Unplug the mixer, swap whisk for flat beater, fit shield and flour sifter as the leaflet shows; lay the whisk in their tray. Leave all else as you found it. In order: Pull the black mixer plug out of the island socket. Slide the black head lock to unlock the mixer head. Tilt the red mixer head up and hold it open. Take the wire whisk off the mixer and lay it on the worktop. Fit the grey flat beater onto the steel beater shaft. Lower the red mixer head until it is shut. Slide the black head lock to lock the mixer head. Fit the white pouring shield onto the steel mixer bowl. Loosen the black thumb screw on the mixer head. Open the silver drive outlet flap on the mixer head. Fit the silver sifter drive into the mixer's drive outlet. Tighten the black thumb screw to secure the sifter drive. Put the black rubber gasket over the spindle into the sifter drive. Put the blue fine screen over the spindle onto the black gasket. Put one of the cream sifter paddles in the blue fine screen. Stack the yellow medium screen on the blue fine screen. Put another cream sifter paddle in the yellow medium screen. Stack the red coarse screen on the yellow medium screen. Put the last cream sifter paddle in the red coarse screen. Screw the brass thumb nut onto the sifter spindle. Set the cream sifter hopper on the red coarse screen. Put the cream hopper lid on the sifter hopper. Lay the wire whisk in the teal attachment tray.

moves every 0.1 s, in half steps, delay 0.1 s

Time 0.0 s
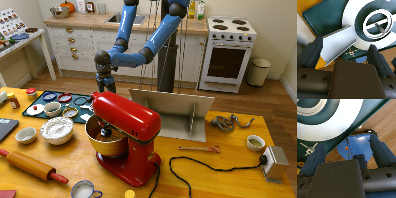C537 R429696527500600500426500568094e449647604 L443673484500600500426500568094e495637540

hold
R500494500 L500494500
R500482500e500482500 L500482500e500482500
R500466500e500464500 L501466502e500466500
R501452502e500456500 L501452502e500456500
R501448502e500458500 L501448502e499456498
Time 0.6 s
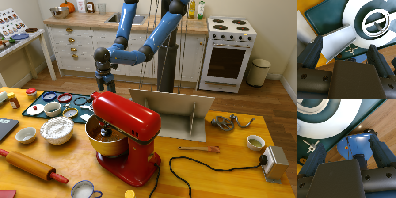C537 R429691527500600500426500568094e449644604 L443667483500600500426500568094e495633540

R501452502e500460500 L501452502e499458498
R500458500e500460500 L500458500e500460500
R500460500e500460500 L500460500e500460500
R500460500e500460500 L500460500e500460500
R500468500e501460502 L500468500e501462502
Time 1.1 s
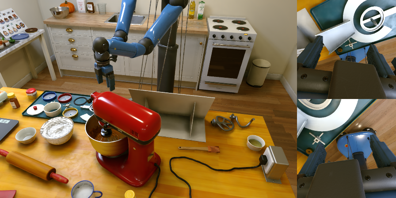C537 R429677527500600500426500568094e449630604 L443654484500600500426500568094e494620540

R501484502e501470502 L501484502e503474503
hold
hold
L499498498
hold
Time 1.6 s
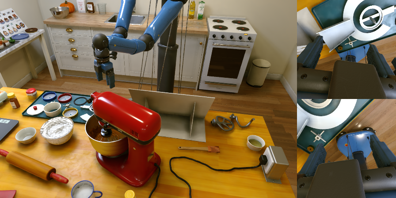C537 R429675527500600500426500568094e449626604 L443652484500600500426500568094e495616540

R500498500 L502498499
R483486516498490505500 L523504503492500508500
R459472540494474516500 L552510508483500516500
R438462563491464524500 L582510516478500520500
R427452576490456526500 L600506523476500519500
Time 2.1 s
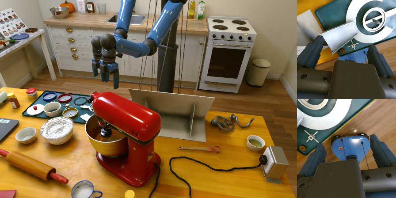C537 R421670534490599495416495555094e449633612 L453654485490599489426500568094e505630547

R421446583491454528500 L608504526479502518500
R421446583490454531500 L612504525484502514500
R422446581490452533500 L612504520488502512500
R421446579492454532500 L610504517491504509500
R435454566495464528500 L611504514491504509500
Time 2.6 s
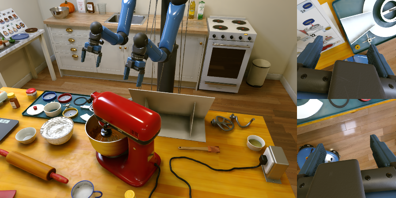C537 R399655556470592476405473516094e447644631 L483654492477594475428501569094e527647563

R455468546496474521500 L612506516492504508500
R478482525499486512500 L614506515492502506500
R492492508 L616504514490502507500
L613504513490502507500
L613504513490502507500
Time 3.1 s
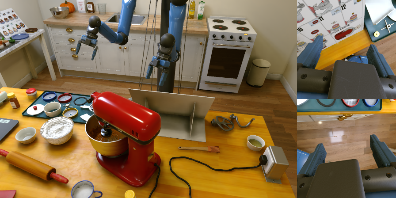C537 R393651563464588470407464505094e447646636 L514655496469589467430502571094e542653578

L611504514490500507500
L612504516488500508500
L612504516487500506500
L612504516487498506500
L593504513489498505500
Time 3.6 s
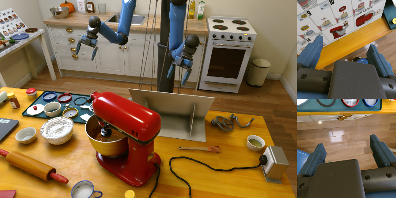C537 R393651563464588470407464505094e447646636 L541656501463583458430505571094e546654587

R500500500 L565504508490498502500
L534502502
hold
hold
hold
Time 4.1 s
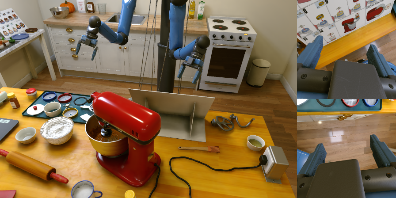C537 R393651563464588470407464505094e447646636 L553657502462580453429508570094e547654590

hold
B500503500
B501509501
L502500499 B501517502
L505502496 B502524502
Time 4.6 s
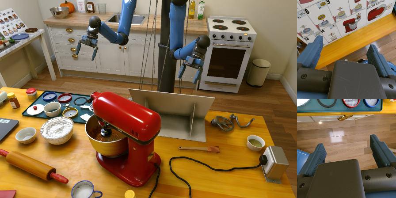C537 R395651560465588469407464505094e449646633 L556656501463580453429508570094e550654587

B503532503
B503539504
B503544505
B503549505
B504552505
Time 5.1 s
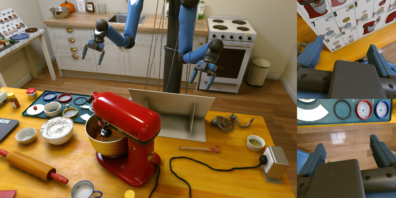C537 R412651542465588469407464503094e465646616 L574657484463580453428508569094e566654572

B504555505
B504557506
B504558506
B505557506
B504555506
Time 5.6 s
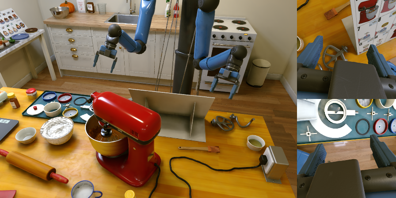C537 R436651517465588469407464501094e487646592 L599657463464580452427508567094e589654550

B504551505
B504548505
B503543504
B502537504
B502530503
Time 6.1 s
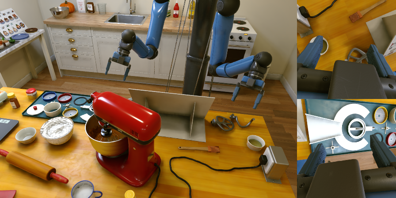C537 R456651497466588468407464500094e505646573 L619657446465580451425507566094e608654533

B502523502
B501515501
B501507501
hold
hold
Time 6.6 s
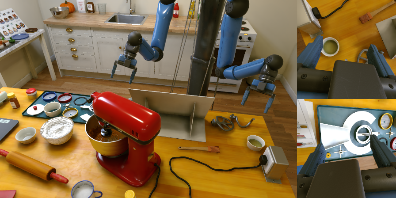C537 R462651491466588468407464499094e510646568 L625657441465580451425507566094e613654528

hold
hold
hold
hold
hold
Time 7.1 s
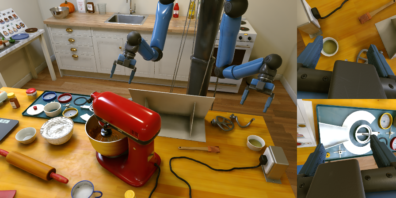C537 R461651491466588468407464499094e510646568 L625657441465580451425508566094e613654528

hold
hold
R488480503482512493460 L495508485508478503466
R476460504462524484460 L495520465516454506500
R466446506448530477460 L492526453520438506500
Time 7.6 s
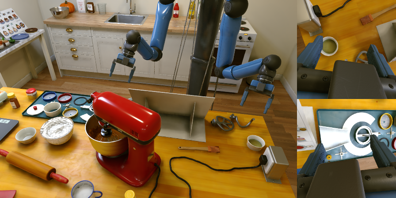C537 R459647492468585459405470512094e509647570 L624659438471582451415502552089e613654528

R461436506440536474500 L492528447520428506500
R458432508438538473460 L491530445518422507500
R457430511437536471460 L491532445517420508500
R457428512437536471469 L492532447514422507500
R457426512437536471500 L491532449514422507500
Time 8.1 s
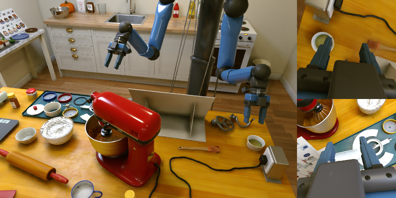C537 R447628494468560427414515549039e506649578 L622668423500590456402492483060e613653518

R456426513436536469500 L489534450513422505500
R455426516436534469500 L490534452515422504500
R452426519436532469500 L493534449512422503500
R454428520439530470500 L497536444510422502500
R463444516452522475500 L510538439508420499500
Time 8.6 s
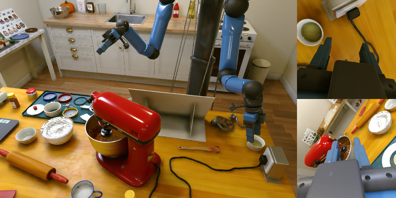C537 R435608499455523414444568547030e506650584 L620678408523594477440495420060e610647498

R476464511468514486500 L521538438507424495500
R489482505484508494500 L521534454504442494500
L517526475502462495500
L509512491499482498500
hold
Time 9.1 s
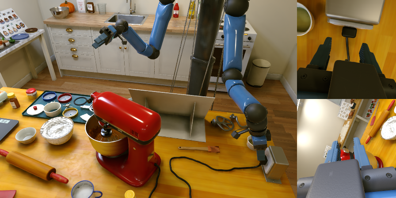C537 R432603500451514414452578540030e506650585 L625686398534594494483500401060e608638481

L502498504
hold
hold
hold
L501502497
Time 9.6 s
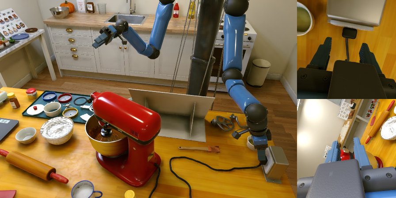C537 R432603500451514414452578540030e506651585 L625686398534594494483500401060e608638481

R501500497
hold
L500498500
hold
hold
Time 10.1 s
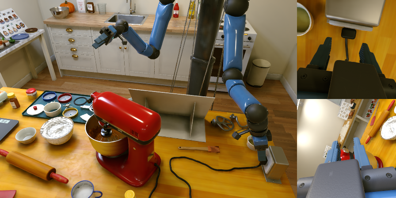C537 R432603500451514414452578540030e506650585 L625686398534594494483500401060e609638481

L505514498
L512526497
L515534495501498502500
L515536495
L514532496
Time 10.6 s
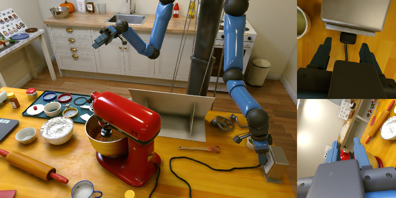C537 R432603500451514414452578540030e506650585 L628693397534594495484500401060e610637480

L509526496499500498500
L505516498
L504510498500500500500
hold
hold
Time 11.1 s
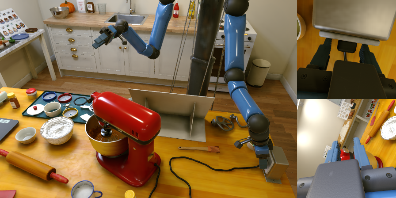C537 R432603500451514414452578540030e506650585 L630697396534594495484500401060e610637479

L501500502
hold
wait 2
L499498503
hold
hold
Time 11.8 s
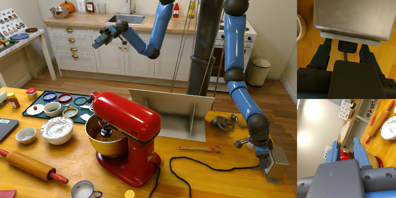C537 R432603500451514414452578540030e506650585 L630697397534594495484500401060e610637480

L500498500
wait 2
L500498500500500500460
L500498500500500500460
L500500500500500500460
hold
L500500500500500500460
L501498502500500500462
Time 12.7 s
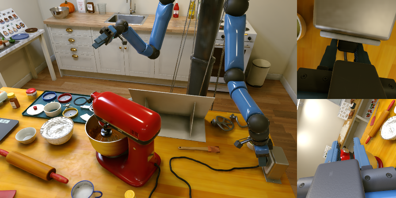C537 R432603500451514414452578540030e506650585 L630697396534594495484500401037e610637479

hold
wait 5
L488498503
L474498505
L458498508
L444502507
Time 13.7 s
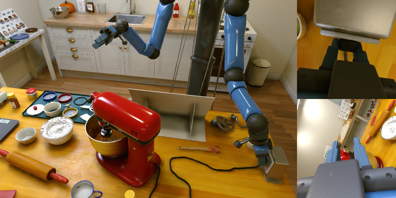C537 R433603499451514414452578540030e507650585 L629697396535594494484500401033e609637480

L433504497
R490504502499500498500 L438504479
L447504464
L457506458
L469506465
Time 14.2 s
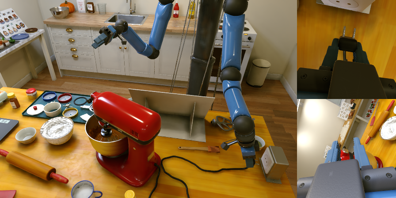C537 R431603500451514414453579540030e506651585 L612698392535593495484501401033e602630471

L479504477
L488502488
hold
R494502501
hold
